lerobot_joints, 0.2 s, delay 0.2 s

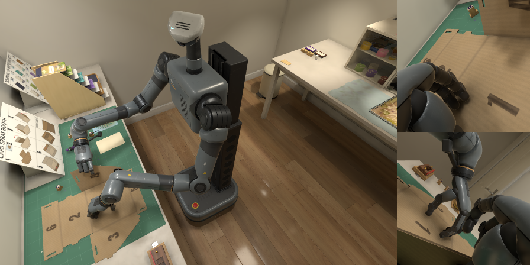R joints 31 14 -11 81 79 -74 -72, 617 -23 893, 18 46 -87, 0 88 47, 27, tips 18 17 107, 27 76 109, 6 44 75, -13 41 66. L joints 18 19 -21 95 22 -67 3, 609 154 820, -1 2 -100, -91 41 2, 53, tips 17 -13 124, 27 -84 125, 6 -82 125, -16 -81 121. Torso joints 670. Base. Camera 380 702 1786, -29 -59 -75, -89 46 -2
{"right_j1.pos": 31.3, "right_j2.pos": 14.5, "right_j3.pos": -11.1, "right_j4.pos": 80.8, "right_j5.pos": 78.6, "right_j6.pos": -74.0, "right_j7.pos": -71.6, "right_grip.pos": 28, "right_thumb_x.pos": 17.7, "right_thumb_y.pos": 16.7, "right_thumb_z.pos": 107.2, "right_index_x.pos": 26.7, "right_index_y.pos": 76.1, "right_index_z.pos": 108.6, "right_middle_x.pos": 5.6, "right_middle_y.pos": 44.1, "right_middle_z.pos": 75.1, "right_ring_x.pos": -13.1, "right_ring_y.pos": 40.6, "right_ring_z.pos": 66.4, "left_j1.pos": 17.8, "left_j2.pos": 19.1, "left_j3.pos": -21.1, "left_j4.pos": 94.8, "left_j5.pos": 22.3, "left_j6.pos": -67.5, "left_j7.pos": 3.4, "left_grip.pos": 56, "left_thumb_x.pos": 17.2, "left_thumb_y.pos": -12.8, "left_thumb_z.pos": 123.7, "left_index_x.pos": 26.9, "left_index_y.pos": -83.6, "left_index_z.pos": 124.6, "left_middle_x.pos": 5.6, "left_middle_y.pos": -81.8, "left_middle_z.pos": 124.8, "left_ring_x.pos": -15.6, "left_ring_y.pos": -80.7, "left_ring_z.pos": 121.1, "t1.pos": 670.0, "forward.pos": 0.0, "left.pos": 0.0, "turn_left.pos": 0.0}

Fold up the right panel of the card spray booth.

{"right_j1.pos": 30.4, "right_j2.pos": 14.3, "right_j3.pos": 0.4, "right_j4.pos": 66.4, "right_j5.pos": 95.6, "right_j6.pos": -80.8, "right_j7.pos": -89.1, "right_grip.pos": 28, "right_thumb_x.pos": 17.8, "right_thumb_y.pos": 15.7, "right_thumb_z.pos": 107.2, "right_index_x.pos": 26.5, "right_index_y.pos": 76.2, "right_index_z.pos": 108.6, "right_middle_x.pos": 5.6, "right_middle_y.pos": 44.3, "right_middle_z.pos": 74.8, "right_ring_x.pos": -13.1, "right_ring_y.pos": 40.6, "right_ring_z.pos": 66.4, "left_j1.pos": 18.3, "left_j2.pos": 19.0, "left_j3.pos": -21.4, "left_j4.pos": 92.7, "left_j5.pos": 23.0, "left_j6.pos": -68.2, "left_j7.pos": 3.3, "left_grip.pos": 54, "left_thumb_x.pos": 17.3, "left_thumb_y.pos": -12.6, "left_thumb_z.pos": 123.7, "left_index_x.pos": 26.9, "left_index_y.pos": -79.3, "left_index_z.pos": 124.7, "left_middle_x.pos": 5.6, "left_middle_y.pos": -80.4, "left_middle_z.pos": 126.9, "left_ring_x.pos": -15.9, "left_ring_y.pos": -80.4, "left_ring_z.pos": 121.1, "t1.pos": 669.3, "forward.pos": 0.0, "left.pos": 0.0, "turn_left.pos": 0.0}
